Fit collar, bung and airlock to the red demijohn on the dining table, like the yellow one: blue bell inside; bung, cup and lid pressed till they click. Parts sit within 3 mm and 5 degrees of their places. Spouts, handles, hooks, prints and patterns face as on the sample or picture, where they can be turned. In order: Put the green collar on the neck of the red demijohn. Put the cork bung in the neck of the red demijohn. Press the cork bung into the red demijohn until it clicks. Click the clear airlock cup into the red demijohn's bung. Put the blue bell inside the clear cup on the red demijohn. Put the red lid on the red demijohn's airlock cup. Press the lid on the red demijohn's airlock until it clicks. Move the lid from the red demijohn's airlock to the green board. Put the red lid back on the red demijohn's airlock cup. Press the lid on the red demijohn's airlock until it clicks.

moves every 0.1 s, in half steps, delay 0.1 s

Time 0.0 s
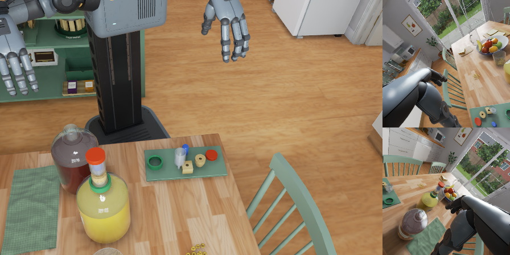C547 R413638411500600500549500413096t517487622i529606624m506607625r482607621e349650476 L528617430501600500451500587096t517513622i529394623m506393625r482393621e556606522

hold
R512508502t500506502i499494501m500494500r501494500 L506500507
R530522505t500511502i499489501m500488500r501488500 L515500516
R551538506500502500500t500512501i499488501m500488500r501488500 L529500526
R571554509500504500500t500512500i499488500m500488500r501489500 L538500535
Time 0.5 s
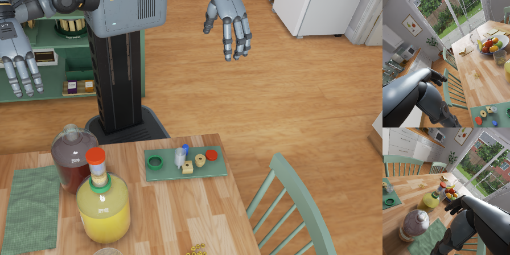C547 R417641412501600500548500412086t517495624i528597625m506598625r483598621e349650476 L530617432501600500451500587096t517513622i529394623m506393625r482393621e558606524

R581564511500504500500t500509500i500495500m500495500r500495500 L542500541
R581568511500506500500t500504500i500496500m500495500r500495500 L544498542
R579570510500508500500t500503500i500499500m500499500r500496500 L544498542
R577572511501508498500t500508500i500496500m500498500 L544500542
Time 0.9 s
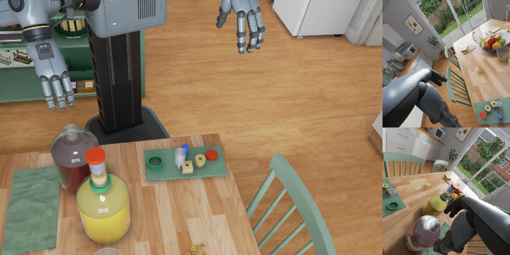C547 R434655413500600500545500410068t517505624i527589625m506590625r484589621e350647475 L539617440501600500451500587096t517513622i529394623m506393625r482393621e564607532

R575574511499508497500t500501500i500499500 L546500543
R574576508499508497500t500507500i500496500m500496500e532498461 L546500543
R572576507499508497500t500497500i500500499m500498500e542546449 L544498542
R574578508501508498500i500501500 L545500540
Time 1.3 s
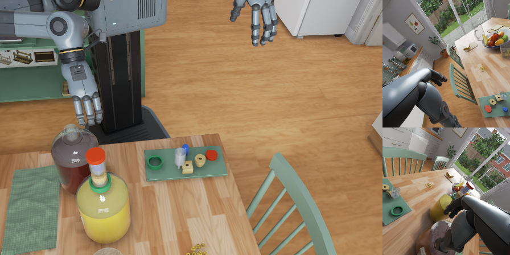C547 R450671415500600500539500408059t517511624i527585625m506587625r484587621e354640469 L549617450501600500451501587096t517513622i529394623m506393625r482393621e570609542

R570580507500508500500i500502500 L543500539
R571580509500508500500 L542500541
R569582510498508499500 L537500537
R569582510498508499500 L529498530
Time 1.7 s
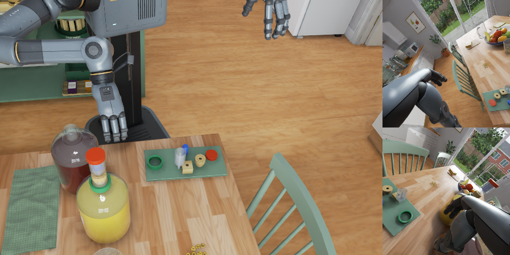C547 R466689417500600501533500406064t517507624i527587625m506587625r484587621e367655458 L558617458500600500451500587096t517513622i529394623m506393625r482393621e574611552

R567582510500508500500 L517498517
R566582507500506500500
R566582507500506500500
R566582507500506500500
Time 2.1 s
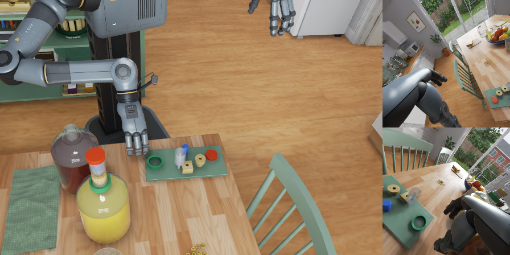C547 R481707419499600500528500404064t517507624i527587625m506587625r484587621e382669454 L562617462500600500451500587096t517513622i529394623m506393625r482393621e575612557

R557570506e553532500
R545554506499502497500
R526532503
hold
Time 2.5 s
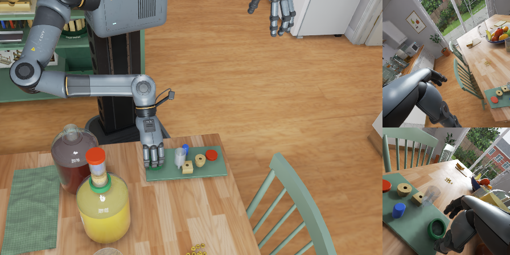C547 R492721420500600500525500403064t517507624i527587625m506587625r484587621e394677454 L562617462500600500451500587096t517513622i529394623m506393625r482393621e575612557

hold
hold
hold
hold
R501506496t500502500i500496500m500497500r500497500
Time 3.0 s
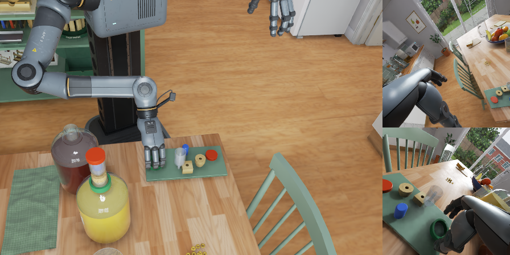C547 R493721420500600500525500403064t517507624i527587625m506587625r484587621e395678454 L562617462500600500451500587096t517513622i529394623m506393625r482393621e575612557

R502514494t500504500i500495500m500495500r500495500
R501522496i500495500m500495500
R501526498t500504500i500495500m500495500r500495500
R500526500t500503500i500495500m500495500r500495500
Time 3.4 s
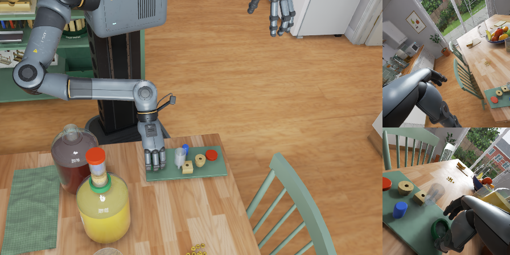C547 R493725419500600500525500403056t517510624i527582625m506582625r484583621e396679454 L562617461500600500451500587096t517513622i529394623m506393625r482393621e575612557

R498520499t500504500i500495500m500495500r500495500
R500510500i500495500m500495500r500495500
R500504500t500504500i500495500m500495500r500495500
Rt500499500i500495500m500500499r500495500
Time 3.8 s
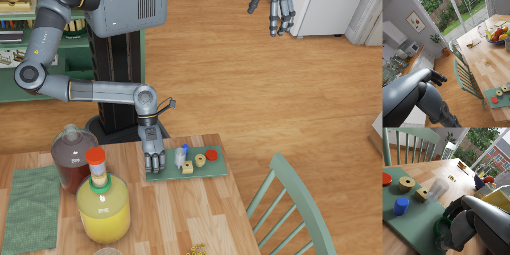C547 R493728419500600500525500403047t517513624i526576625m506577625r485576621e396680455 L561617462500600500451500587096t517513622i529394623m506393625r482393621e575612557

Rt500501500i500499500m500499500r501494500
Rt500506499i500498499m500498499
Rt500513498i500496499m500496499
R500496500t501515498i500494499m500496499
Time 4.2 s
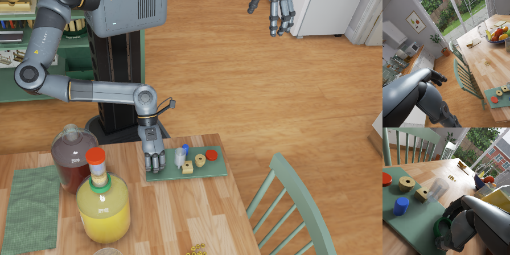C547 R493728419500600500525500403046t517513624i526574624m506576624r485570621e396680455 L562617462500600500451500587096t517513622i529394623m506393625r482393621e575612557

R498478499m500495499
R494456498i499492499m500493499r500499500
R482430496e484470486
R471410491e475460482
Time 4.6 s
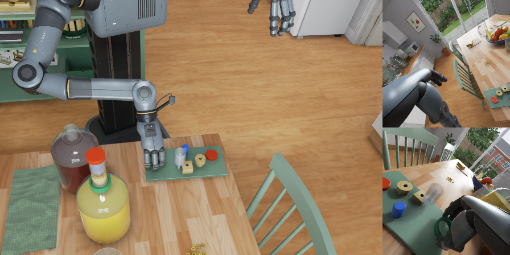C547 R492722419500600500525500403044t517515623i526574624m506576625r485569621e395679455 L562617461500600500451500587096t517513622i529394623m506393625r482393621e575612557

R460402487500502500500e467458486
R452404486e465458491
R446406484e459456496
R442410483501502503500e456454499
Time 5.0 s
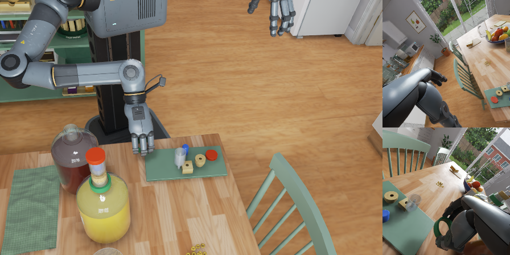C547 R483701416501600500524500403044t517514623i526574625m506576625r485569621e388670452 L562617461500600500451500587096t517513622i529394623m506393625r482393621e575612557

R436414483
R434416482500502500500
R430422481500502500500
R425424477500502500500
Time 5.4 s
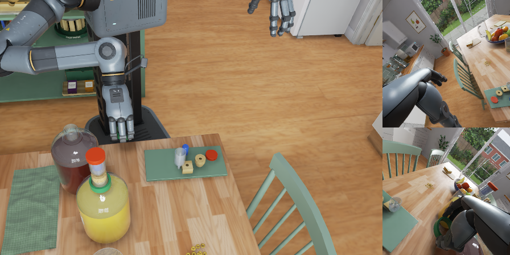C547 R469682412501600500523500403044t517514623i526574625m506576625r485569621e377660453 L562617461500600500451500587096t517513622i529394623m506393625r482393621e575612557

R419432477
R415440475499502502500
R409458475
R409476475500502500500
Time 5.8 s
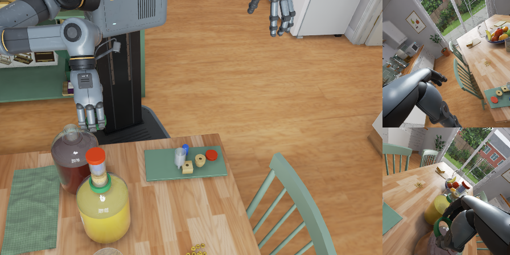C547 R451668407500600499522499402044t517514623i526574625m506576625r485569621e364650459 L562617461500600500451500587096t517513622i529394623m506393625r482393621e575612557

R425498479
R448514485
R475514493
R492506497
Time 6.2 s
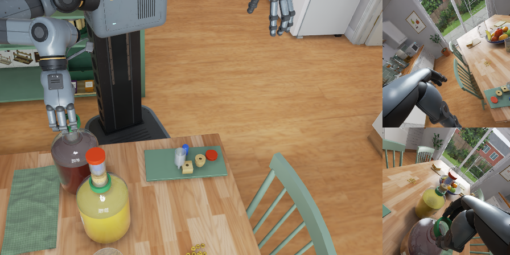C547 R436669403501600500521500402044t517514623i526574625m506576625r485569621e354646470 L561617462500600500451500587096t517513622i529394623m506393625r482393621e575612557

hold
hold
R503502499
R504504495501500498500
